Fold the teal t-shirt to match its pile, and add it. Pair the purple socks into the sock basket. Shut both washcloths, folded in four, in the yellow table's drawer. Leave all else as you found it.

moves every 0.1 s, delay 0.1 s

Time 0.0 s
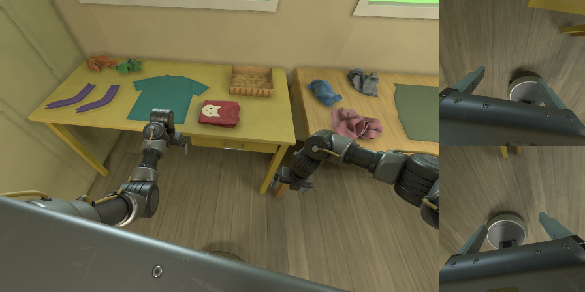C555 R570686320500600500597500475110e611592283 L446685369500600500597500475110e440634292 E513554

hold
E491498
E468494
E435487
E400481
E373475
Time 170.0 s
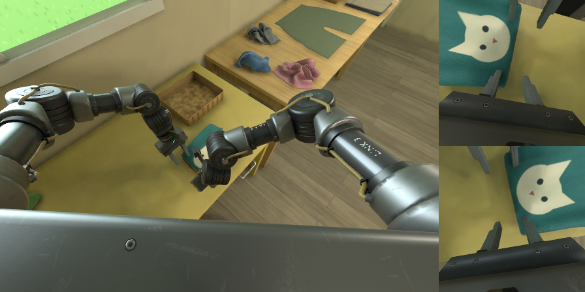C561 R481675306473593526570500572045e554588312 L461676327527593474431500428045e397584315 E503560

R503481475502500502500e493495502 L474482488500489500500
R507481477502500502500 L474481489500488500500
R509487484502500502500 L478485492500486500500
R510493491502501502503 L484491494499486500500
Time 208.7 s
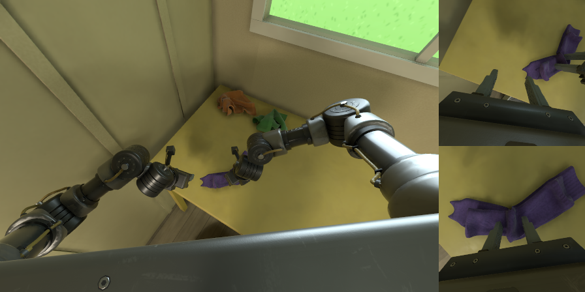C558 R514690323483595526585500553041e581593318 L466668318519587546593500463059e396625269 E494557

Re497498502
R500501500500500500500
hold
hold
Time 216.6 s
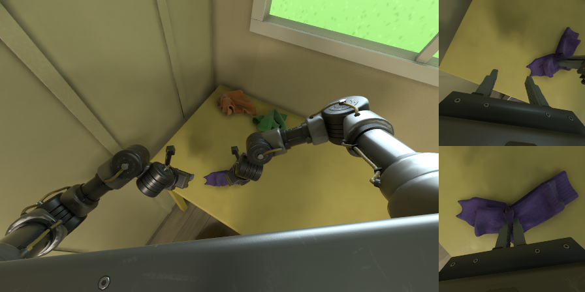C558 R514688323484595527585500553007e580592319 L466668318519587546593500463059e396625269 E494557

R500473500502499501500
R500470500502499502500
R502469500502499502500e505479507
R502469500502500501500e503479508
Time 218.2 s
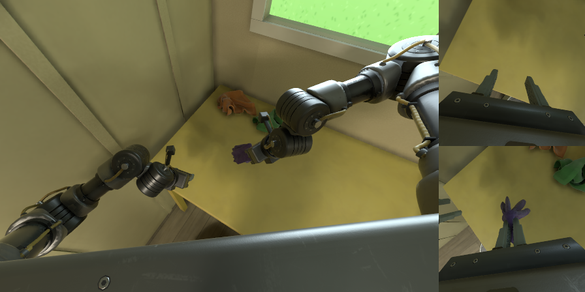C558 R528639325475588540585500552007e597558323 L466667318519587546593500462059e396625269 E494557

R539483507502506501500e543485479
R541486508502506501500e548489474 Le501502497
R541489508502505501500e550493467
R541490508502505501500e550497463
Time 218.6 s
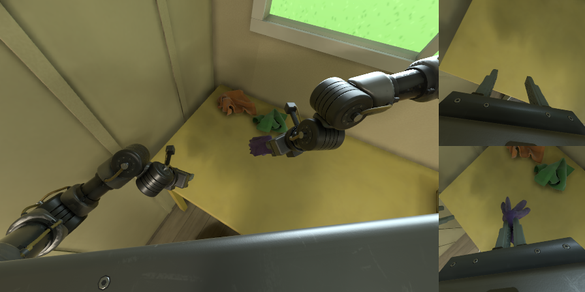C558 R544632328477586545589500545007e614552315 L466668318519587546593500462059e396625269 E494557

R542492507501504500500
R542492507501504500500
R541493508501504501500
R534495506501504501500
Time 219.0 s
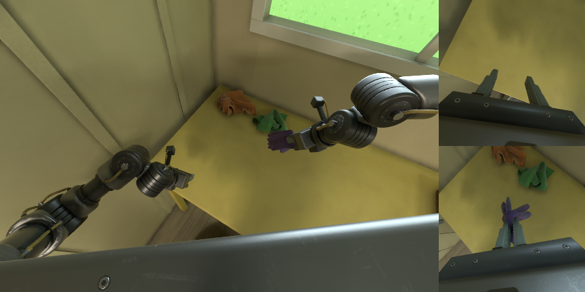C558 R561628331479585548592500540007e633552299 L466668318519587546593500462059e396625268 E494557

R525497505
R513498503501501500500
hold
hold
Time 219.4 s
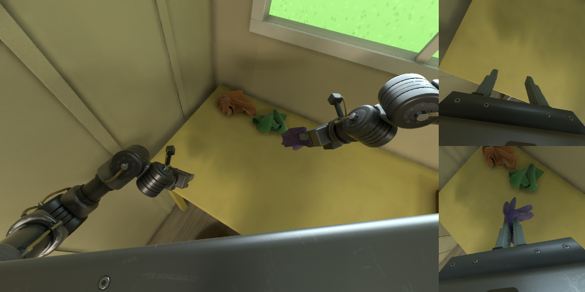C558 R569627332480585549593500538007e642552286 L465668318519587546593500463059e396625269 E494557

hold
hold
hold
hold
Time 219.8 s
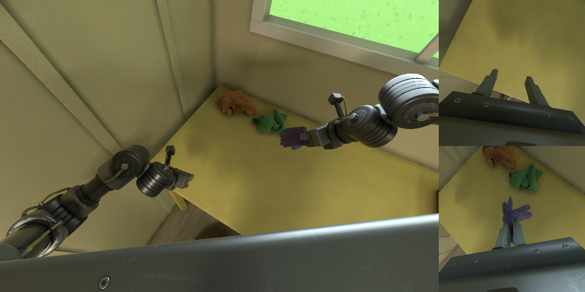C558 R570627332480585550593500537007e643552286 L466668318519587546593500463059e396625268 E494557

hold
hold
hold
hold
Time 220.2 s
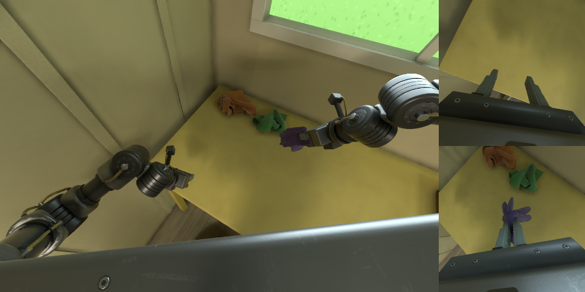C558 R570627332480585550593500537007e643552286 L466668318519587546593500463059e396625268 E494557

hold
hold
hold
hold
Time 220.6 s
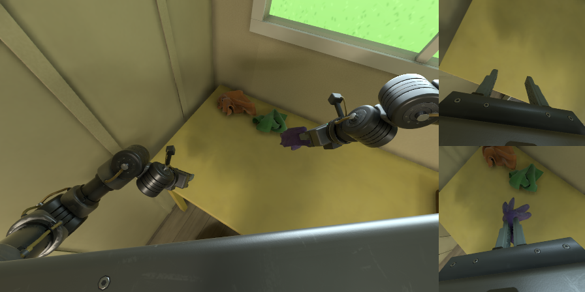C558 R570627332480585550593500537007e643552286 L466668318519587546593500463059e396625268 E494557

hold
hold
hold
hold
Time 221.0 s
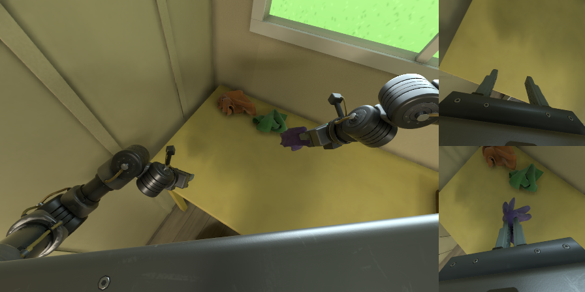C558 R570627332480585550593500537007e643552286 L466668318519587546593500463059e396625268 E494557

hold
hold
hold
hold
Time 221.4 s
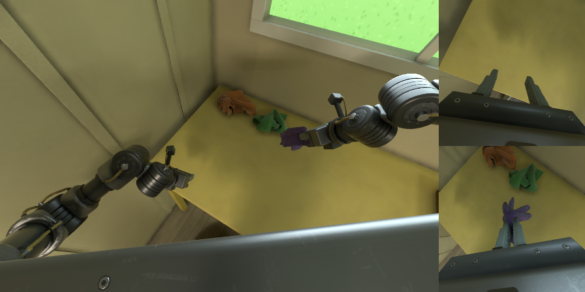C558 R570627332480585550593500537007e643552286 L466668318519587546593500463059e396625268 E494557

hold
B497500502
B487500509
B473500519
B459499529
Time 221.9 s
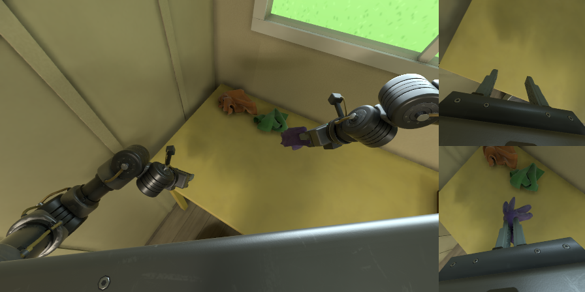C559 R569628332480585549593500537007e643552285 L465668317519587546593500463059e396625269 E494557

R499497494 L499497494 B448498536
B439498542
R499499498 B435498543
B435497544
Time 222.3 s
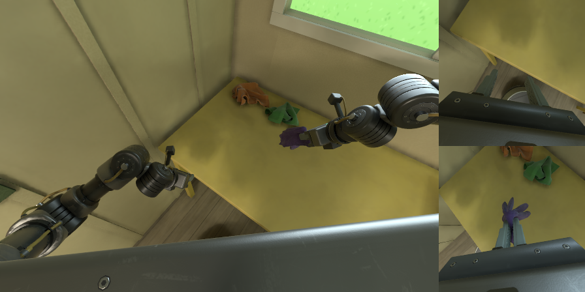C558 R570627333480585550593500537007e644552288 L466668318519587546593500462059e397625274 E494557

B440497542
B446498536
B456499528
B469499520
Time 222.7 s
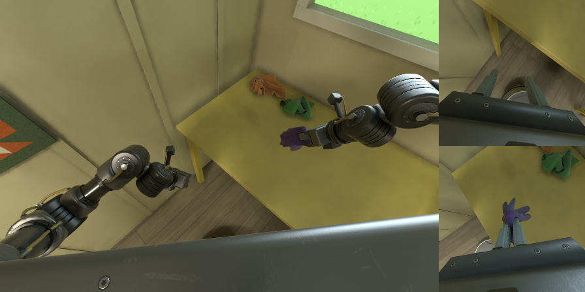C558 R569627333480584550593500537007e643552288 L466667319519586547593500463059e396625272 E494557

R501501502 B483499512
L501502504 B495500501
R501502504 B501500492
B501500484
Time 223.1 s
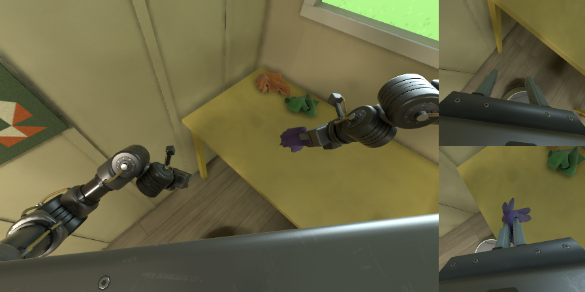C558 R569627333480584550593500537007e642552287 L466667319519586547593500463059e396625269 E494557

B500500476
R501498496 B500500468
L501499498500501500500 B500500460
R501500499 B500500453
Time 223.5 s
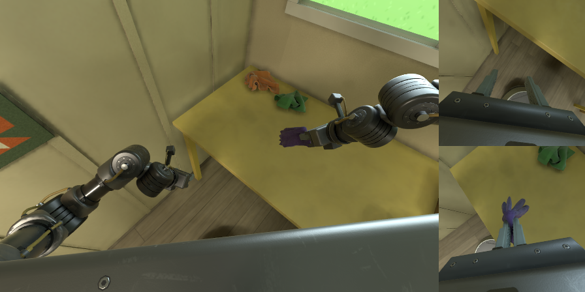C558 R570627332480585550593500537007e642552289 L466668318519586547593500462059e395625267 E494557

B500500446
B500500440
L501499500 B500500434
R501499498 L501499499 B500500428
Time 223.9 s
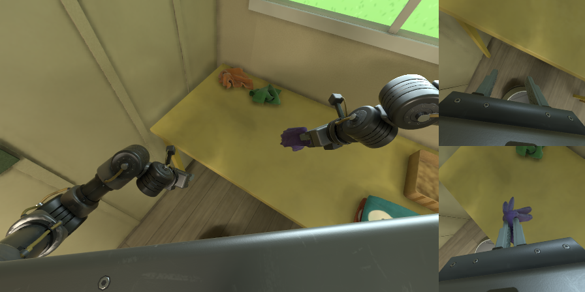C558 R570627332480585549593500537007e641552289 L466668318519587546592500462059e395625266 E494557

R501499499500501500500 B500500423
R501500500 B500500420
B500500418
L500500500 B500500414
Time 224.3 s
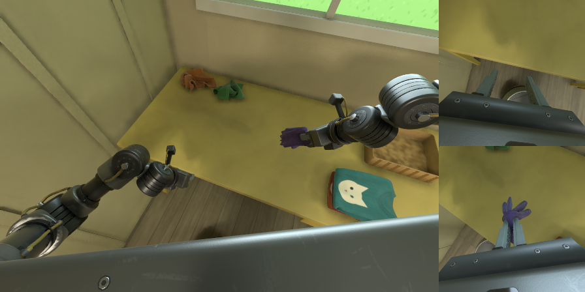C558 R570627332480585550593500537007e640552290 L466668318519587546592500462059e394625265 E494557

B500500412
B500500412
B500500411
B500500412
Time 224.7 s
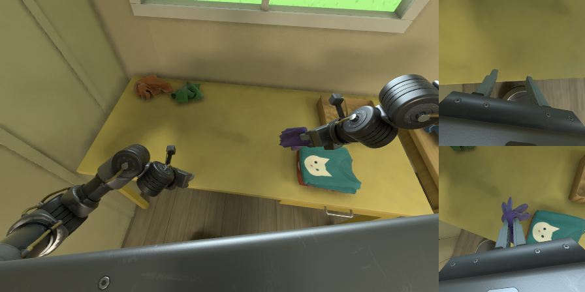C558 R570627332480585550593500537007e640552290 L466668318519587546592500462059e394625265 E494557

B500499411
B500499414
B500499417
B500499421
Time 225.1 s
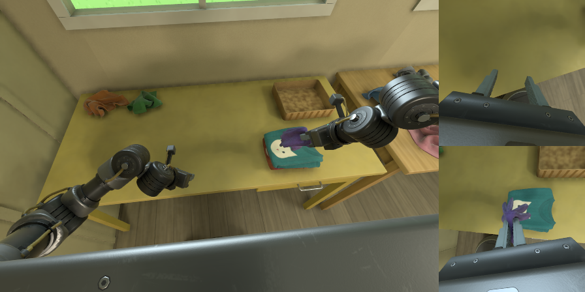C558 R570627332480585550593500537007e640552290 L466668318519587546592500462059e394625265 E494557

B500499426
B500499429
B499499435
B499499441
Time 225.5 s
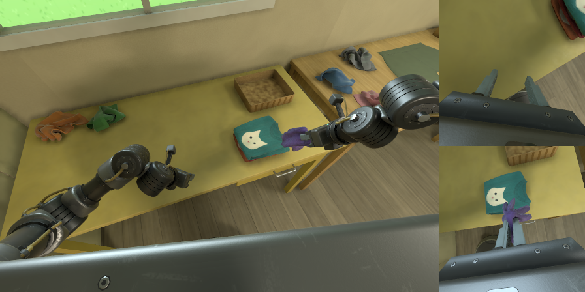C558 R570627332480585550593500537007e641552289 L466668318519587546592500462059e395625266 E494557

B500499448
R499499500 B500499455
L499500500 B500499464
R498500501 B500499471
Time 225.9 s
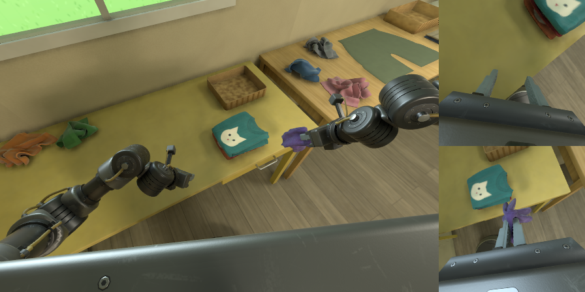C558 R570627332480585550593500537007e641552288 L466668319519587546592500462059e395625267 E494557

B500499478
L499500499 B499499486
R499500500 B500499495
B504499506
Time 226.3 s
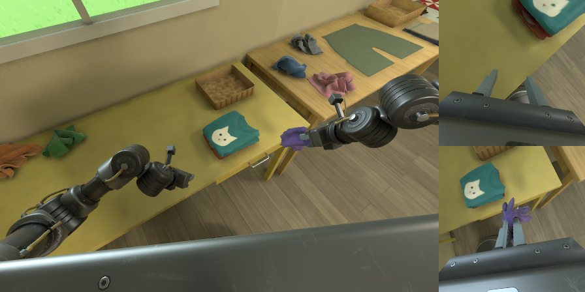C558 R570627332480585550593500537007e642552286 L466668318519587546592500462059e396625268 E494557

B512499521
R499500502 L498500502500499500500 B520500539
R498501504 L498501503 B529501557
R497501505499499500500 L497502503 B535502571
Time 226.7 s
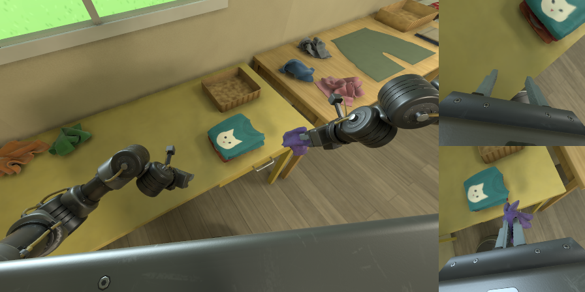C558 R569627333480584550593500537007e643552283 L465667319519587547593500462059e396625270 E494557

B540503580
R497500501 B543503585
B544504585
B543504583
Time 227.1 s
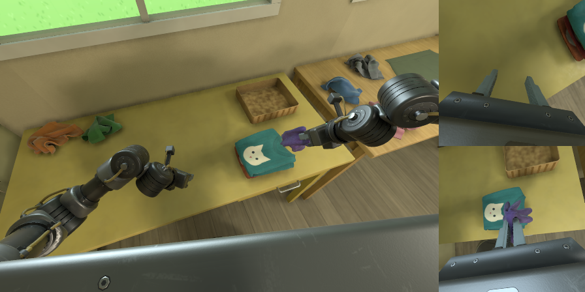C558 R569627333480585549593501538007e644552280 L465668318519587546593500463059e397625269 E494557

B540504578
B534503565
B528503554
R501498497501500500500 B520502538
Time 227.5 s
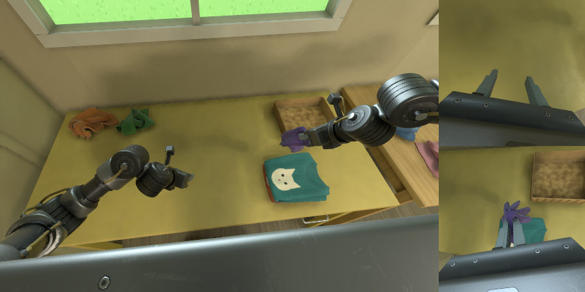C559 R569628332480585549593500537007e644552282 L465668318519587546593500463059e397625268 E494557

L501498497 B512502521
R503499497
L503499498
hold
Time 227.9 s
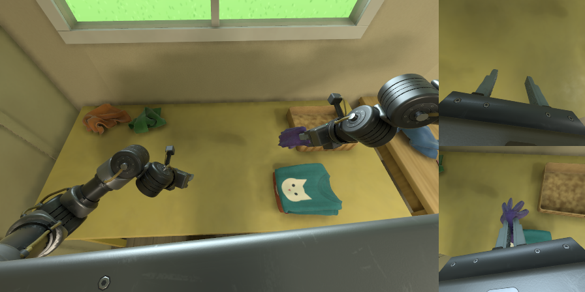C558 R570627332480585549593500537007e643552286 L465668318519587546593500462059e396625268 E494557

hold
L499500501
hold
hold
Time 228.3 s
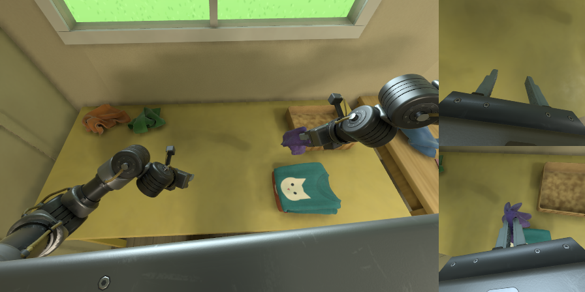C558 R570627332480585549593500537007e643552286 L466668318519587546593500463059e396625268 E494557

hold
B500500500
hold
hold
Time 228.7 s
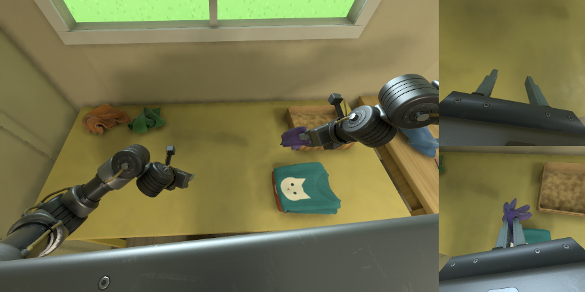C558 R569627333480585549593500537007e642552286 L465667318519587546593500463059e396625269 E494557

hold
hold
hold
hold
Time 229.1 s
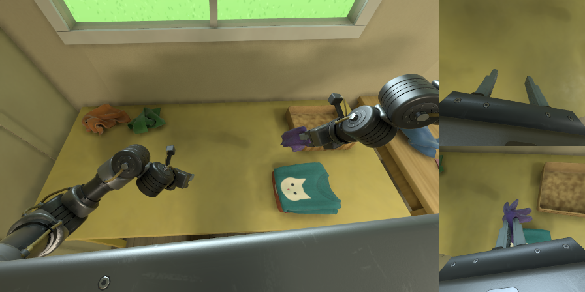C558 R569627332480585549593500537007e643552286 L466668318519587546593500463059e396625269 E494557

hold
hold
hold
hold
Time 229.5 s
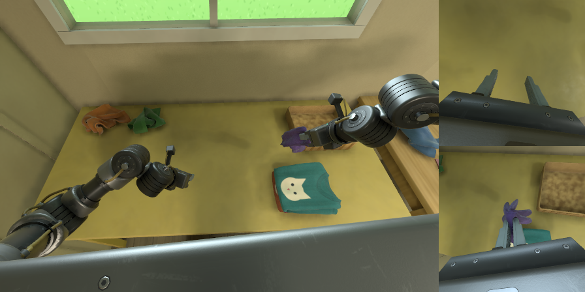C558 R569627332480585549593500537007e643552286 L466668318519587546593500463059e396625269 E494557

hold
hold
hold
hold
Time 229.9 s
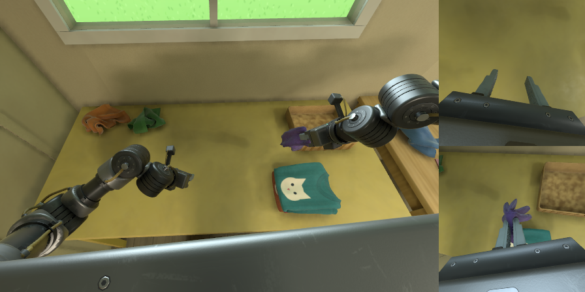C558 R569627332480585549593500537007e643552286 L466668318519587546593500463059e396625269 E494557

hold
hold
hold
hold
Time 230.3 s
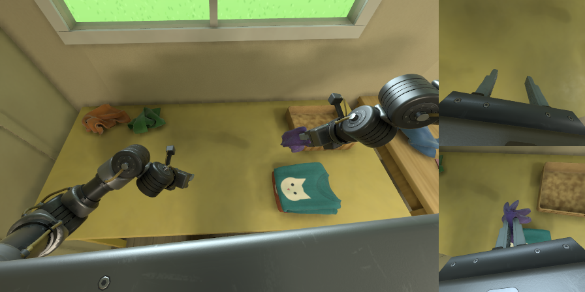C558 R569627332480585549593500537007e643552286 L466668318519587546593500463059e396625269 E494557

hold
hold
hold
hold
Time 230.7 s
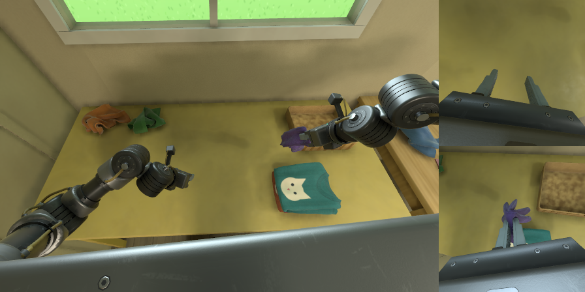C558 R569627332480585549593500537007e643552286 L466668318519587546593500463059e396625269 E494557

hold
hold
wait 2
R507500506500501499500 L498498502
R516500513499502499500 L496495504501499500500e493493506
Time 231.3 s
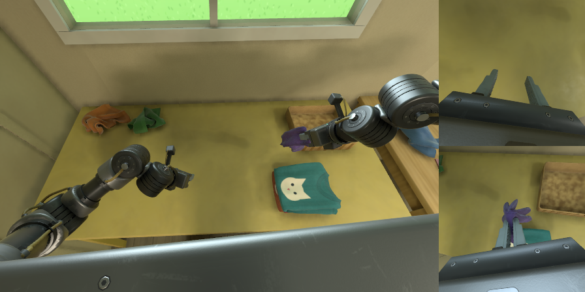C558 R569627332480585549593500537007e643552286 L466668318519587546593500463059e396625269 E494557

R527500521498503498500 L493492506502498499500e487487510
R533501527497504497500 L492490508503498499500e483484511
R537502530497505497500 L491489509503498499500e483483511
R538502531498505497500 L490488510503498499500e484481511
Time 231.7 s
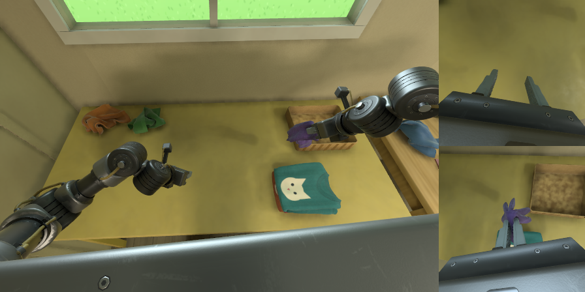C558 R579628340484586548594499534007e645552283 L463665321519585549593500464059e392621272 E494557

R538502529498505496500 L490488509503498499500e484481511
R538502529497505496500 L490488509504498499500e484481510
R539503529497506496500 L490487510504498499500e484481509
R540504528497506496500 L489487511504498499500e487485505
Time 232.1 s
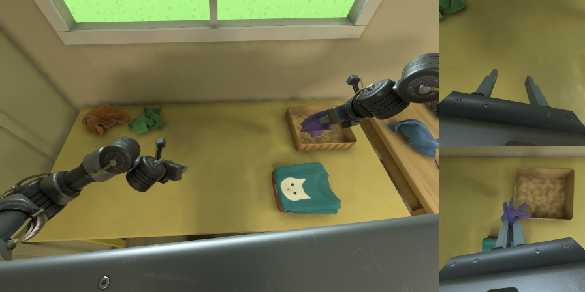C558 R595629352491589545596495527007e645551281 L459660324518583553594501467059e385613276 E494557

R540505527497506495500 L489486511504498499500e489490500
R540506526496506495500 L488486511504497499500
R539506524497506496500 L488486511504497499500
R537508522498505497500 L489486511503498499500
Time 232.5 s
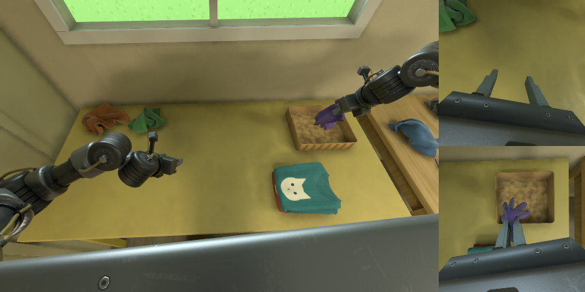C558 R611631363500591541598491520007e643550285 L455654329517579558596501470059e381609277 E494557

R536510520499504497500 L489487510503498499500
R535513519498504497500 L489487510503498499500
R535515518498504497500 L489487510503498499500
R534516518499504497500e488503516 L489486511504498499500
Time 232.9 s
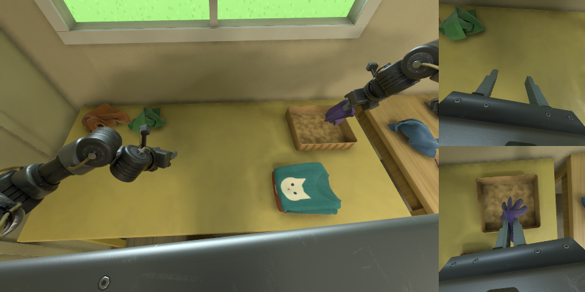C558 R626635371506592538598488514007e640552289 L450649333516577562596501474059e377606277 E494557

R533519516499504497500e487506517 L489487511504497499500
R531521516499504497500 L489486511504497499500
R524527511498504497500 L487484512505497499500
R517530507498504496500 L487484513505497499500
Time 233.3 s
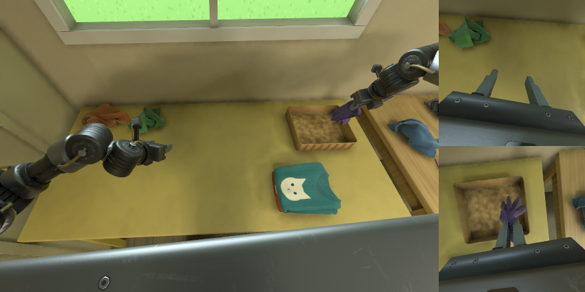C558 R640642378511593535598485509007e635555296 L446644338515573567597501477059e374604276 E494557

R508530503498503496500 L488485511504497499500
R502529501499502496500 L488485511504498499500
R497528500499501497500 L492490507503498499500
R495526499499500497500 L496495503
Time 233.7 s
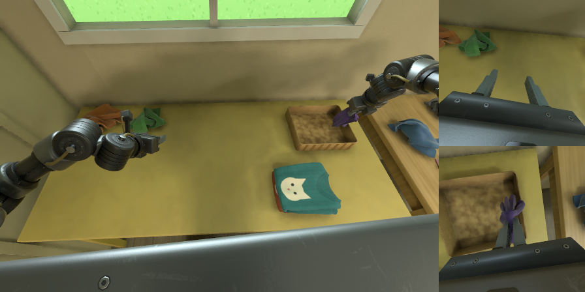C558 R644655380517593532598481506007e629563302 L441638343514569572598501481059e370601274 E494557

R490520498500500496500 L499497501501499499500
R485516498500500496500 L499499501501500500500
R481512498501500497500
R480512497500500497500
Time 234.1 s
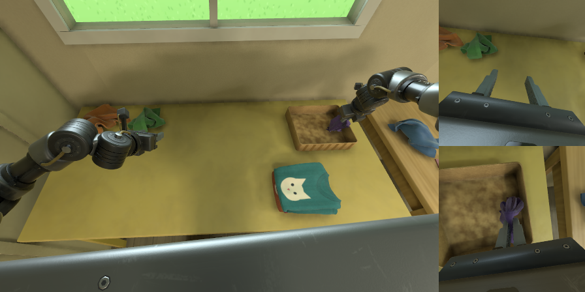C558 R640664379521593531597476506007e625568304 L440636344513567573598500482059e369601273 E494557

R481512497500500497500
R482513498500500497500
R484514497e493505504
R484515497500500498500
